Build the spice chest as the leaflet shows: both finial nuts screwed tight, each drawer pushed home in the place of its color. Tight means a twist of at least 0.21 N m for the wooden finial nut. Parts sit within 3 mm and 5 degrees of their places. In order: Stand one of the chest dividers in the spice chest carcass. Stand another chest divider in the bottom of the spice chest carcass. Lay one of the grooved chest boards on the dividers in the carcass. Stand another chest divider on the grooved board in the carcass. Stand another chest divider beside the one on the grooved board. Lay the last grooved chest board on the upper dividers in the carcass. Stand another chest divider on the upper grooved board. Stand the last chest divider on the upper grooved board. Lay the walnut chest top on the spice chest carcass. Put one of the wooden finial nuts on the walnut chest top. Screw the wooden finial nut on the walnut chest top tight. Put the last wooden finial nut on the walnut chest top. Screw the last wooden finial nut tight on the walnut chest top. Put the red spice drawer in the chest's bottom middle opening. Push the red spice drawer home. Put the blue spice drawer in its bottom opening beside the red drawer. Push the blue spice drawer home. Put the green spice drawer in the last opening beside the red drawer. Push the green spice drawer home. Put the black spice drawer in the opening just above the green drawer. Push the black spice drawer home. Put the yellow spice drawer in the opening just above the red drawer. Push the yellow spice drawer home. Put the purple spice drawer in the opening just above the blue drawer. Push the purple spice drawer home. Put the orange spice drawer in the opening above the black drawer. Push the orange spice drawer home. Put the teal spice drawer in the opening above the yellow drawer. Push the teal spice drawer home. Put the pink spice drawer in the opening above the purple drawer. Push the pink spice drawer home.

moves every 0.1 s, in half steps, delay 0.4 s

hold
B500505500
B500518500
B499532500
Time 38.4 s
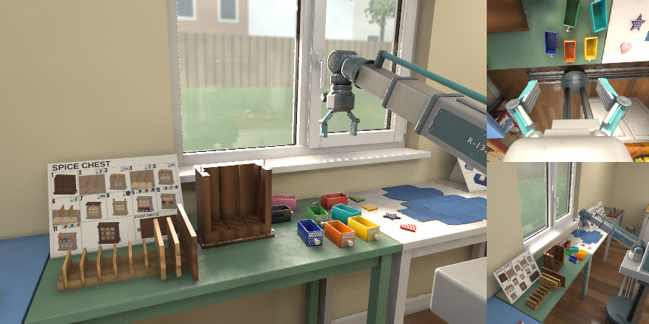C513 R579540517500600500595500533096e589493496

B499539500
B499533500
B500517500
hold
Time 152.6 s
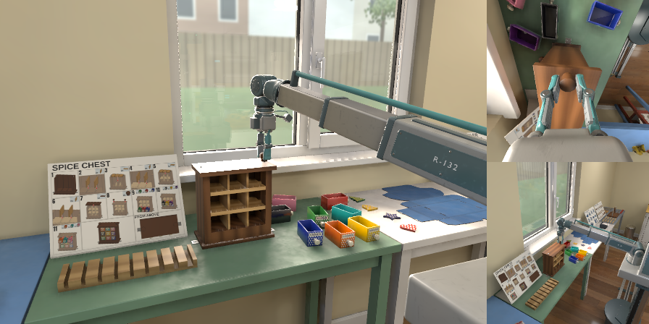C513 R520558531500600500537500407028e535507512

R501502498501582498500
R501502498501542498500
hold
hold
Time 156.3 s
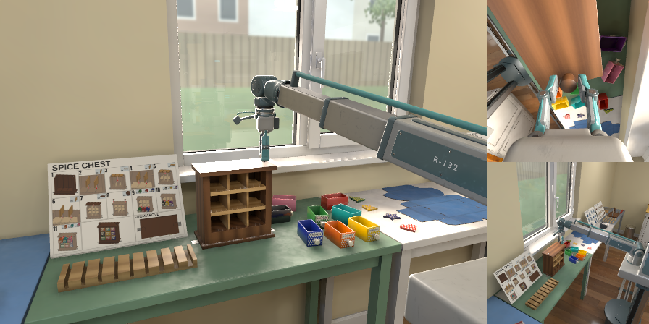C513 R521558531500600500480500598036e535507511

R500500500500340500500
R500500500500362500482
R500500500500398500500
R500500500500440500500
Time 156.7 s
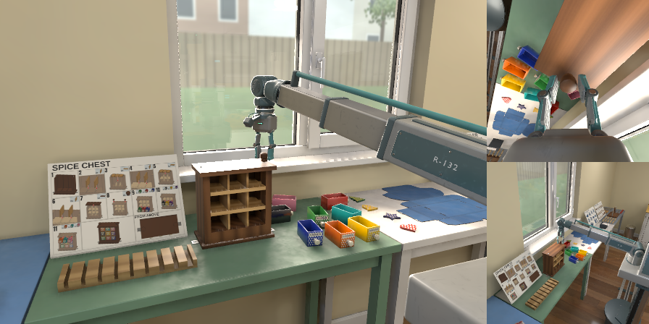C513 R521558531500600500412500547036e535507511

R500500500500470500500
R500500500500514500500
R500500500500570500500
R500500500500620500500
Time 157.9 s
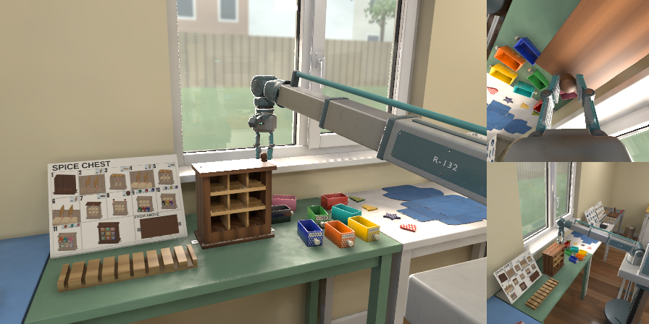C513 R520558531500600500413500550028e535507511

R501500498500660500500
R501500498500660500500
R501500498500660500500
R501500498500660500500
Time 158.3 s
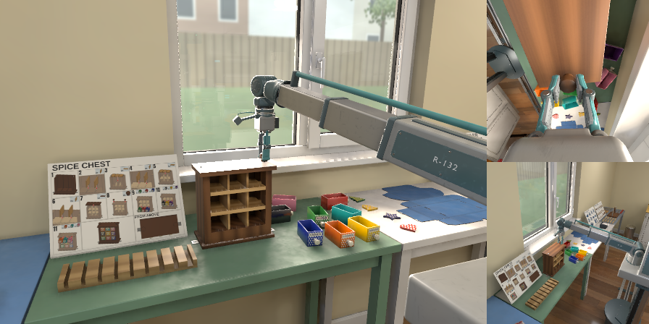C513 R520558531500600500485500599028e535507512

R501500498500660500500
R501500498500658500500
R501500498500658500500
R501500498500660500500
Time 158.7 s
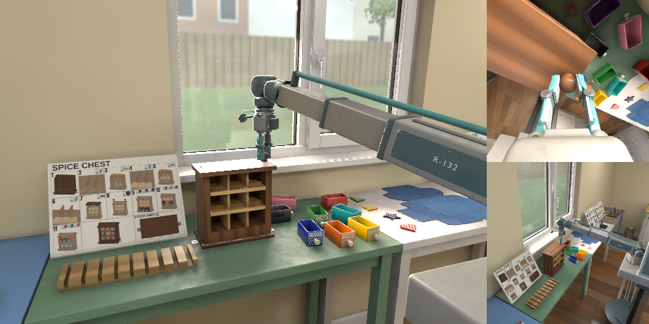C513 R520558531500600500567500574028e535507512

R501500498500660500500
R499500497500660500500
R499500497500660500500
R499500497500660500500
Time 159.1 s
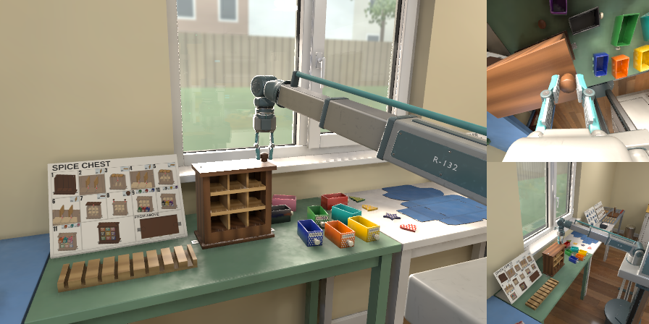C513 R521558531500600500600500494028e535507512

R499500497500660500500
R498500499500660500500
R498500499500658500500
R498500499500638500500
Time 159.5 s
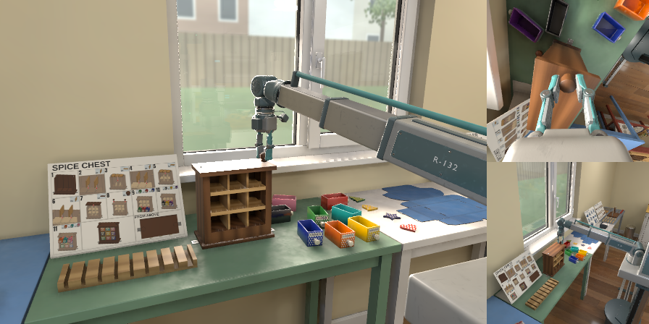C513 R521558531500600500558500419028e535507511

R498500499500602500500
R498500499500562500500
hold
hold
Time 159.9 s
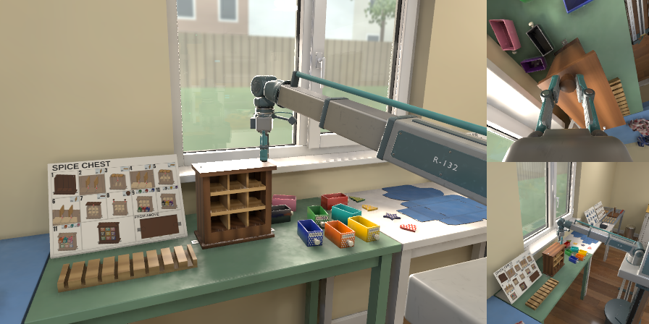C513 R521558531500600500473500404028e535507511

hold
hold
R500500500500500500510
R500500500500500500508
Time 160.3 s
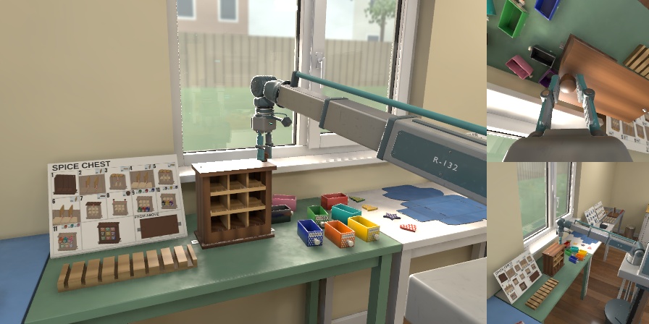C513 R521558531501600500433500426028e535507511

hold
hold
hold
hold
R500500500500492500500
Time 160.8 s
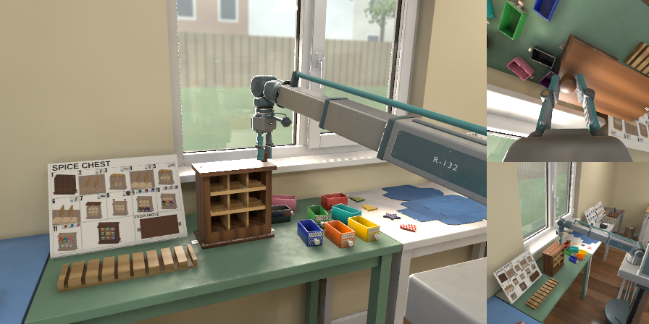C513 R521558531501600500432500427028e535507511

R500500500500450500500
R500500500500402500500
R500500500500364500500
R500500500500348500500
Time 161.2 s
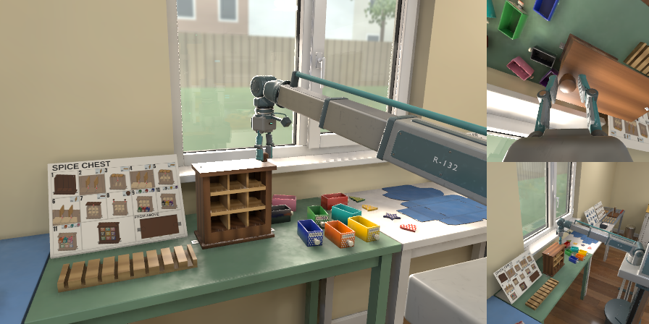C513 R521558531501600500432500427036e535507511

R500500500500342500500
R500500500498340499500
R500500500498340499500
R500500500498340499500
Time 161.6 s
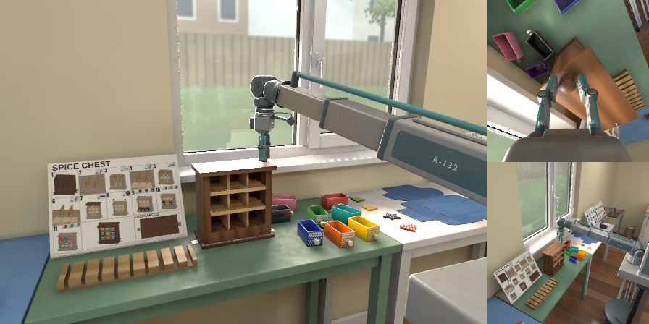C513 R521558531500600500477500403036e535507511

R500500500500342500500
R500500500500342500500
R500500500500342500500
R500500500500340500500
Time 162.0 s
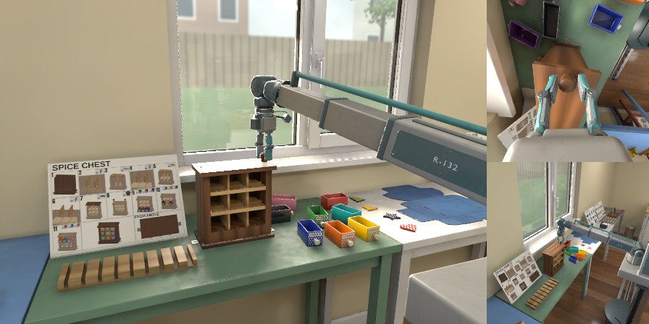C513 R521558531500600500561500421036e535507511

R500500500498340499500
R500500500498340499500
R500500500498340499500
R500500500500340500500
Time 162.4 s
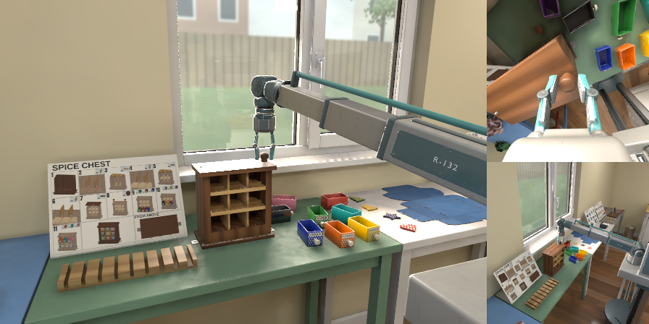C513 R521558531500600500600500498036e535507511

R500500500500340500500
R500500500500340500500
R500500500500342500500
R500500500500342500500
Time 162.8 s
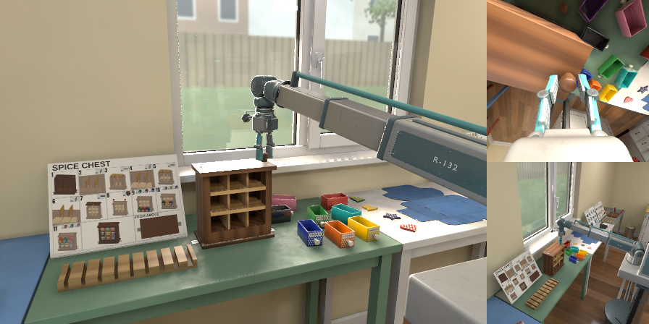C513 R521558531500600500564500577036e535507511

R500500500500342500500
R500500500500340500500
R500500500500340500500
R500500500500340500500
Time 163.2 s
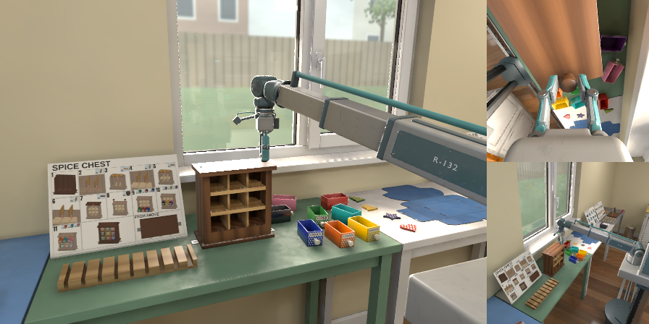C513 R521558531500600500481500598036e535507511

R500500500500340500500
R500500500500346500482
R500500500500378500500
R500500500500418500500
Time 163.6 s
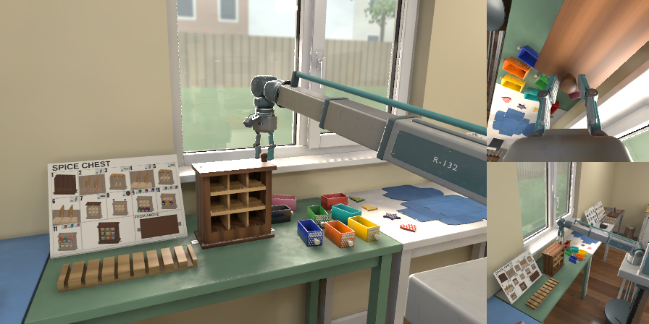C513 R521558531500600500412500547036e535507511

R500500500500458500500
R500500500500490500500
R500500500500544500500
R500500500500596500500
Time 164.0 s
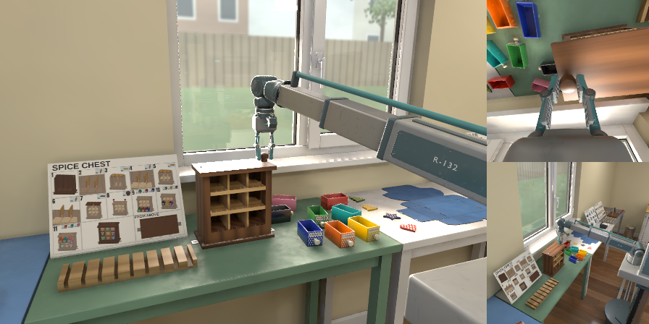C513 R521558531500600500405500469029e535507511

R500502500500636500500
R500502500500652500500
R500502500500658500500
R500502500500658500500
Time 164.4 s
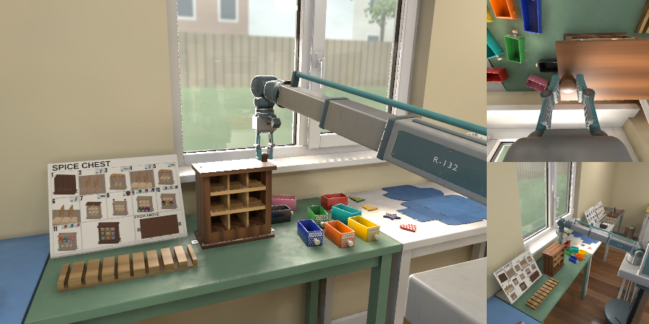C513 R521558531500600500405500470028e535507511

R500502500500660500500
R500502500500660500500
R500502500500660500500
R502502501500660500500
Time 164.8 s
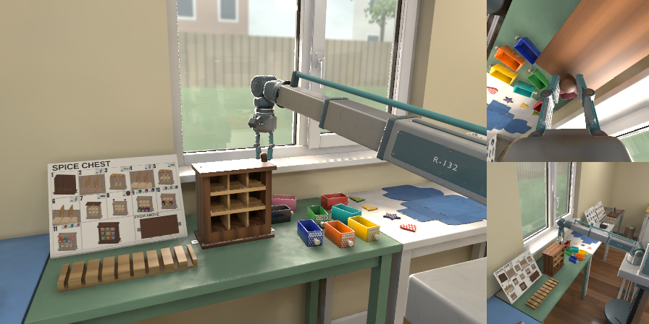C513 R520558531500600500413500550028e535507511

R503502499500660500500
R501502498500660500500
R501502498500660500500
R501502498501660498500
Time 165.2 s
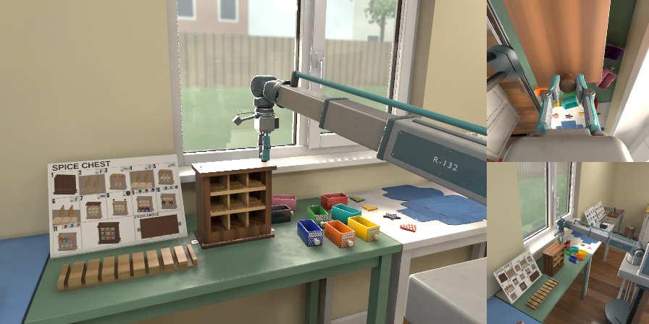C513 R520558531500600500485500599028e535507512

R501502498501660498500
R501502498501660498500
R501502498500658500500
R501502498500658500500
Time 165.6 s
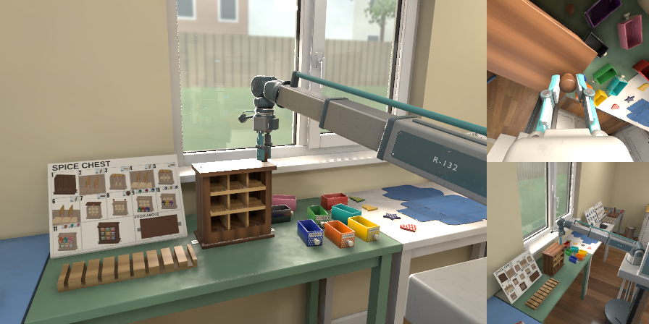C513 R520558531500600500567500574028e535507512

R501502498500660500500
R499502497500660500500
R499502497500660500500
R499502497500660500500
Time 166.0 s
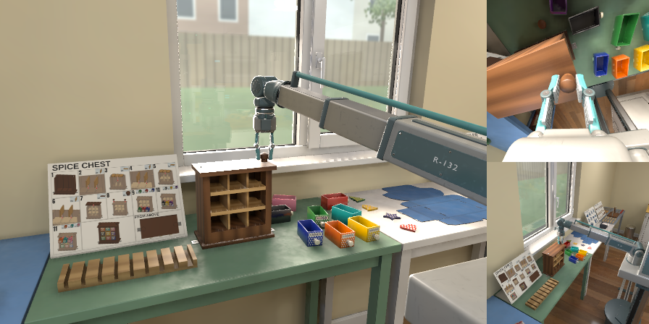C513 R521558531500600500600500494028e535507512

R499502497500660500500
R498502499500660500500
R498502499500658500500
R498502499500652500500
